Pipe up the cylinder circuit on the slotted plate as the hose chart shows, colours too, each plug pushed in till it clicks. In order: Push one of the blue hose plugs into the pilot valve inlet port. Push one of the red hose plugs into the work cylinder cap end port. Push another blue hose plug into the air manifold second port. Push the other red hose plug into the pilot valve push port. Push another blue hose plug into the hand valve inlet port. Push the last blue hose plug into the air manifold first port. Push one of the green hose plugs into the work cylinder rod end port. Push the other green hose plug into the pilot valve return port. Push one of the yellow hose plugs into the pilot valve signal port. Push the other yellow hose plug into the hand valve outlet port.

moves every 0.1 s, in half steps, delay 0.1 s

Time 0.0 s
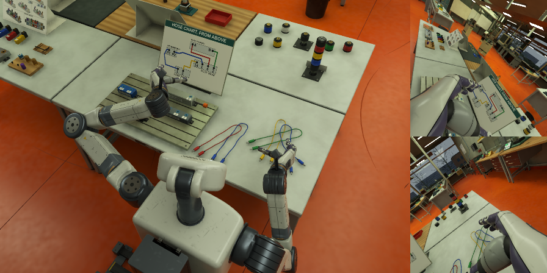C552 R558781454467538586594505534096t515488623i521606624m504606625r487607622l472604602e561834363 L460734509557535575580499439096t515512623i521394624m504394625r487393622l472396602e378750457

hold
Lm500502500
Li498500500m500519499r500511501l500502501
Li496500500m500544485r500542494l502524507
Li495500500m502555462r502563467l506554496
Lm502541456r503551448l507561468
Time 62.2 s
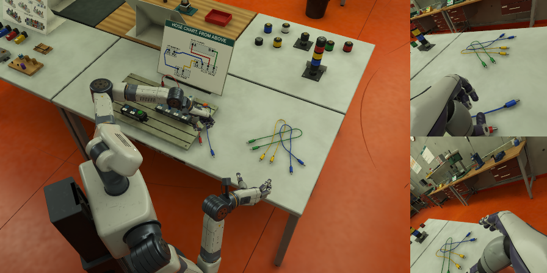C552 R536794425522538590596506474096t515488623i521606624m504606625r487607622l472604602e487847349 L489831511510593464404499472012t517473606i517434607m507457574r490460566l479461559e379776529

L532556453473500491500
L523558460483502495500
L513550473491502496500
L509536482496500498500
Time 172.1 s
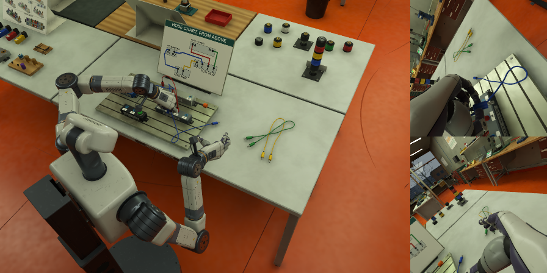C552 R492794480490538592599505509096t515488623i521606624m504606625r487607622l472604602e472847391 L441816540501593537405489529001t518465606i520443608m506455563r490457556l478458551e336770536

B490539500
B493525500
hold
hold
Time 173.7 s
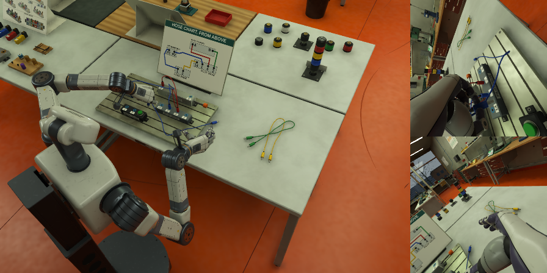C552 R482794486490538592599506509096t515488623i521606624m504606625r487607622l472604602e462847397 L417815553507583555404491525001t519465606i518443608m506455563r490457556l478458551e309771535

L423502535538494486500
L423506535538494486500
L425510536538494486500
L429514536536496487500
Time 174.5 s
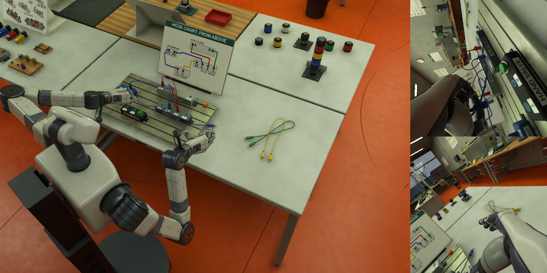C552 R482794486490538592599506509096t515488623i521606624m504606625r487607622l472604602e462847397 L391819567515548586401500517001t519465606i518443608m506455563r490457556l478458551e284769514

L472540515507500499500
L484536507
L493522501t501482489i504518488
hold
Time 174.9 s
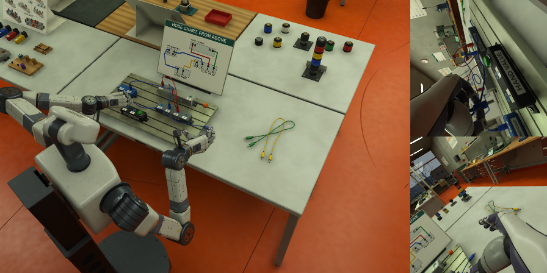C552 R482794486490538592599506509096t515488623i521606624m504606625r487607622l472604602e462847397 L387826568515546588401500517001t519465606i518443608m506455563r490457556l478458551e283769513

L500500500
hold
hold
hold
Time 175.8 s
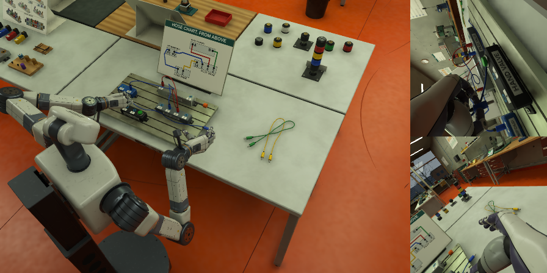C552 R482794486490538592599506509096t515488623i521606624m504606625r487607622l472604602e462847397 L387827569515544588401500517001t519465606i519443608m506455563r490457556l478458551e283770514

L500518500507500499500
L498514499
L498512499503500499500
L500510500
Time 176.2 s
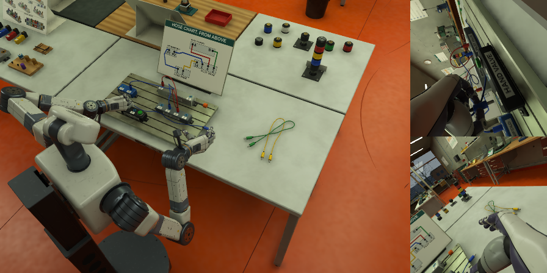C552 R482794486490538592599506509096t515488623i521606624m504606625r487607622l472604602e462847397 L387830569516541590401500517001t519465606i519443608m506455563r490457556l478458551e284770515

L500510500
L500510500
L500512500
L500512500
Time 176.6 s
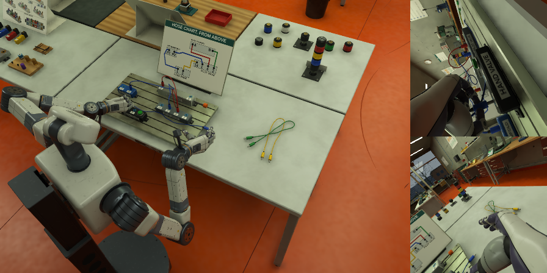C552 R482794486490538592599506509096t515488623i521606624m504606625r487607622l472604602e462847397 L387832569516540590401501517001t518465606i518443608m506455563r490457556l478458551e285771516

L500514500
L500514500
hold
hold
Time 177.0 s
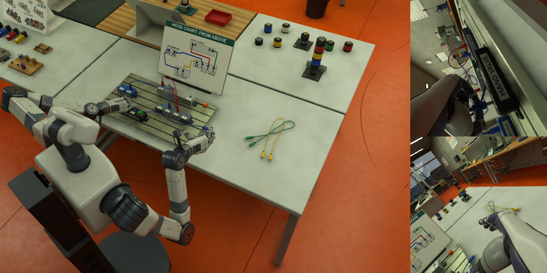C552 R482794486490538592599505509096t515488623i521606624m504606625r487607622l472604602e462847397 L387832568516540590401501517001t516465606i518443608m506455563r490457556l478458551e285771516

hold
hold
L499500502
L499490502
L501482503
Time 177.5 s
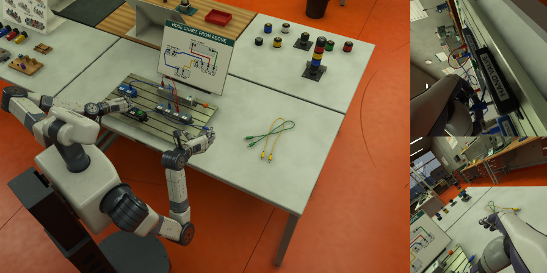C552 R482794486490538592599506509096t515488623i521606624m504606625r487607622l472604602e462847397 L387832568516541590401501517001t517465606i518443608m506455563r490457556l478458551e285771516

L502480501502500501500
L501484498
hold
hold
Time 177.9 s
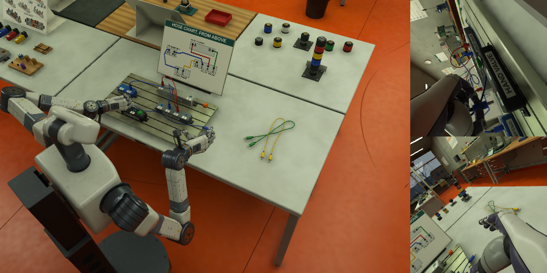C552 R482794486490538592599506509096t515488623i521606624m504606625r487607622l472604602e462847397 L387829568515540590401500517001t518465606i519443608m506455563r490457556l478458551e284770515

hold
L497504501498500499500
L496508500497500497500
L496512500495500496500
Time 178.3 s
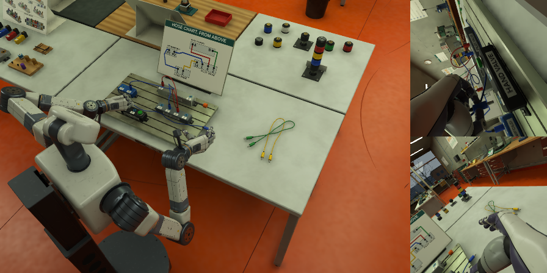C552 R482794486490538592599506509096t515488623i521606624m504606625r487607622l472604602e462847397 L387829569516541590401501517001t518465606i519443608m506455563r490457556l478458551e284770515

L497512501
L500510500496500498500
L500508500
L500510500
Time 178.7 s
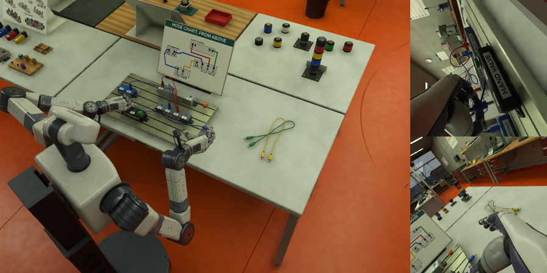C552 R482794486490538592599506509096t515488623i521606624m504606625r487607622l472604602e462847397 L386831569516543589401503517001t518465606i519443608m506455563r490457556l478458551e284770515

L500512500
L500512500
L500512500
L500512500
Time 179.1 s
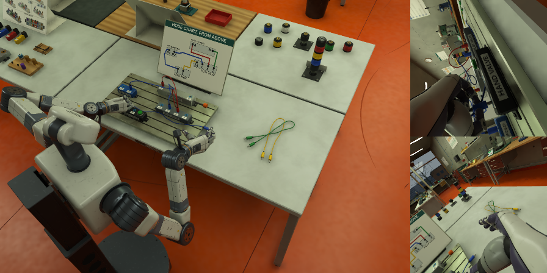C552 R482794486490538592599506509096t515488623i521606624m504606625r487607622l472604602e462847397 L386833569516543589401503517001t517465606i518443608m506455563r490457556l478458551e285771516

hold
hold
hold
hold
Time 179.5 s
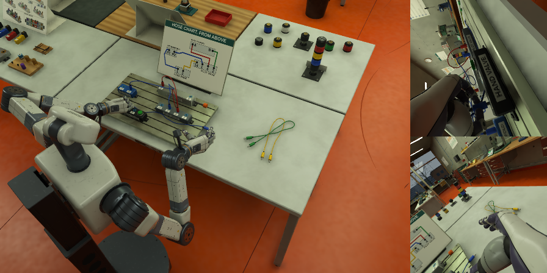C552 R482794486490538592599506509096t515488623i521606624m504606625r487607622l472604602e462847397 L386834569516543589401503517001t517465606i518443608m506455563r490457556l478458551e285771516

L499504502t504475483i506524482
L499506502501500498500t504473481i506526479
L498510504500500496500
L498514504498500495500t505473480
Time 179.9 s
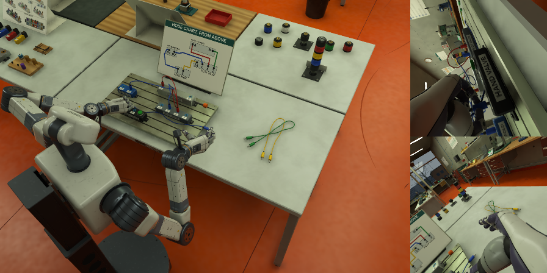C552 R482794486490538592599506509096t515488623i521606624m504606625r487607622l472604602e462847397 L386834569517542589401504517001t517465606i518443608m506455563r490457556l478458551e285771516

L498520504499500493500
L497524503499500493500
L496528505497500492500t506474481i507527478
L496532505496500494500
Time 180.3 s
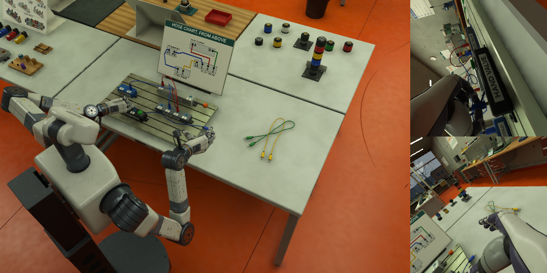C552 R482794485490538592599505509096t515488623i521606624m504606625r487607622l472604602e462847397 L386835569519541589402509517000t515464605i518442608m506455563r490457556l478458551e285771516

L496534505496500494500
L495534507495500496500
L493530506
L493526506
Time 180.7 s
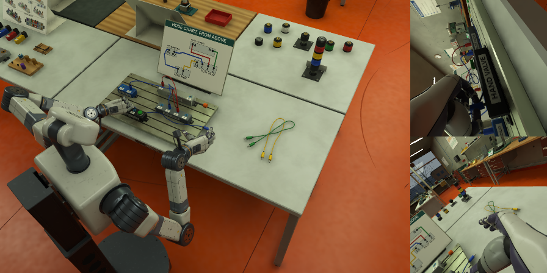C552 R482794485490538592599505509096t515488623i521606624m504606625r487607622l472604602e462847397 L386836569521541589402514517000t512463605i518442608m506455563r490457556l478458551e286771517

L498514504499498508500
L504502500499498513500
L504500500500500511500
hold
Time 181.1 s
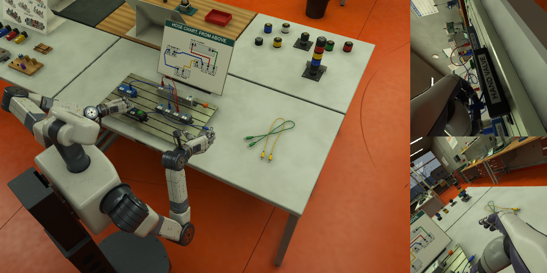C552 R482794486490538592599505509096t515488623i521606624m504606625r487607622l472604602e462847397 L386835569518543588402509516000t513463605i518442608m506455563r490457556l478458551e285771516

hold
hold
L500502500
L499500502
hold
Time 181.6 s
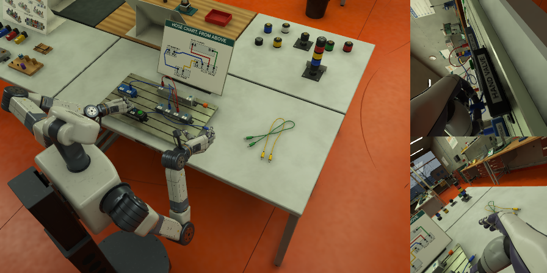C552 R482794486490538592599505509096t515488623i521606624m504606625r487607622l472604602e462847397 L386835569518543589402508517000t514463605i518442608m506455563r490457556l478458551e285771516

Le499504497
hold
Lt507475481i507527479
hold
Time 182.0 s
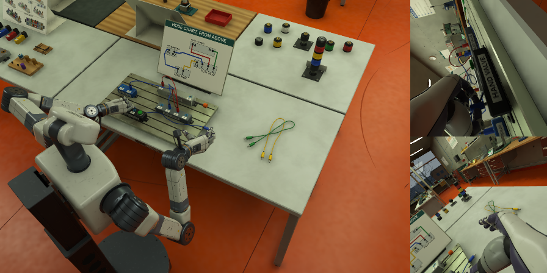C552 R482794486490538592599506509096t515488623i521606624m504606625r487607622l472604602e462847398 L386835569519543589402508517000t514463605i518442608m506455563r490457556l478458551e285772516

Lt503486492i503516491
Lt501500500i500501500
Lt500502500i500498500
Lt500504500i499496500
Lt500504500
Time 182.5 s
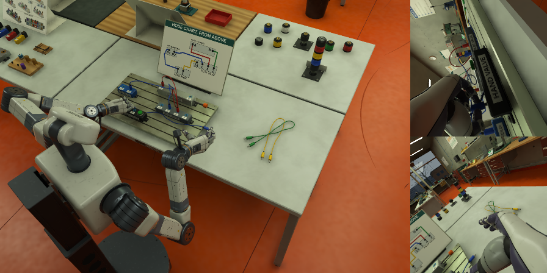C552 R482794486490538592599506509096t515488623i521606624m504606625r487607622l472604602e462847398 L386835569519543589402508517002t514465605i518440608m506455563r490457556l478458551e285772516

Li499498500
Lt500501500
Lt502500500m500501505r500500503l500501504
Lt503500501m500500506r500501504l500501503
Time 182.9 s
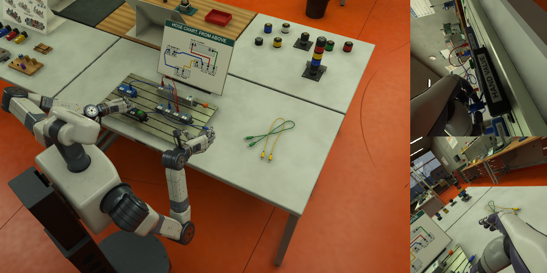C552 R482794486490538592599506509096t515488623i521606624m504606625r487607622l472604602e462847398 L386835569518543588402508517007t514469605i518438608m506456564r490457556l478459551e285772516

Lm500500506r500502507l501502505
L500498500m500500506r500501504l500500503
L500494500t501500500i500500499m500501504r500499503l500499503
L500488500m500501504r500500502l500500502
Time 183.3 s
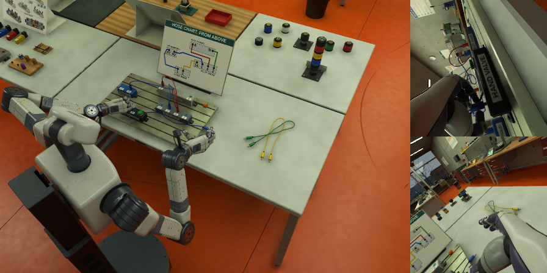C552 R482794486490538592599506509096t515488623i521606624m504606625r487607622l472604602e462847398 L386835569518543588402508517007t517469606i518437608m506456572r490459563l478459556e285772516

L500484500m500500502r500500502
L501484498m500500502
L501486498r500501501l501500501
L500488500r500501501
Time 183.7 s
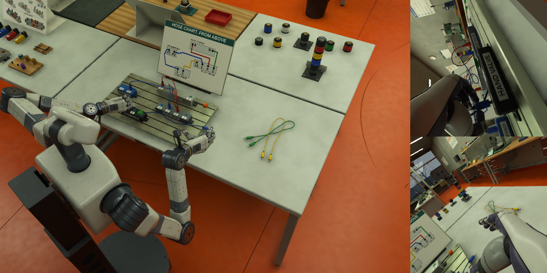C552 R482794486490538592599506509096t515488623i521606624m504606625r487607622l472604602e462847398 L386832569518543588402508517007t517469606i518437608m506457574r490459565l478460558e284771514

L499490502l500500501
L500494500r500500501l500501501
Lr500500501
hold
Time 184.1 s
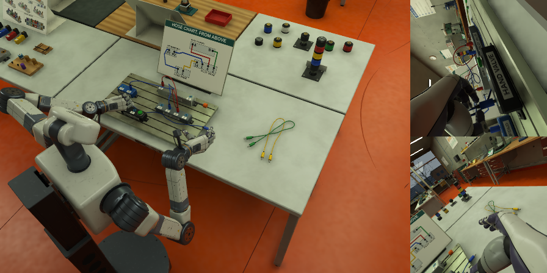C552 R482794486490538592599506509096t515488623i521606624m504606625r487607622l472604602e462847398 L386830569518543588402508517007t517469606i518437608m506457574r490460566l478461559e283771514

hold
Lt500495500i500505500
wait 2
Li500505500
Lt500504500
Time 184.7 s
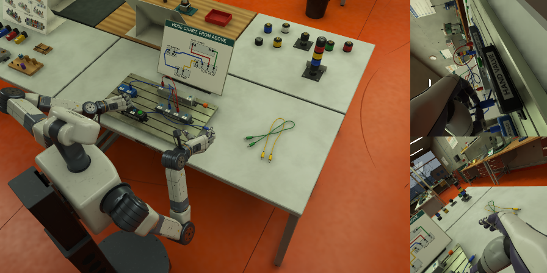C552 R482794486490538592599506509096t515488623i521606624m504606625r487607622l472604602e462847398 L386830569518543588402508517000t517464606i518442608m506457574r490460566l478461559e283771514

Lt501499498i501504498
Lt502490494i502509493m500500498r500500497l501500498
Lt503482490i504515489m500500497
Lt502487493i503512492m500500497r500500497l501500497
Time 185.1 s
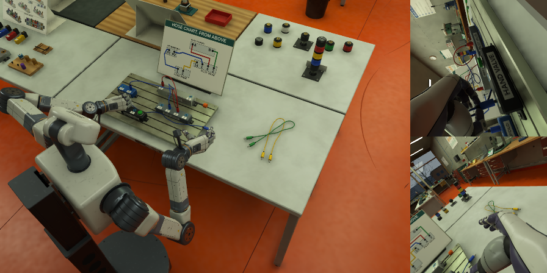C552 R482794486490538592599506509096t515488623i521606624m504606625r487607622l472604602e462847398 L386830569518543589402508517000t517464605i519445606m506457573r490460565l479461558e283771514

Lt502487493i502512493m500500497r500500497
Lt503486492i503513492m500500497r500500497l501500497
Lt503483490i503516490m500500497r500500497
Lt504480487i504519487m500500497r500500497l500500498
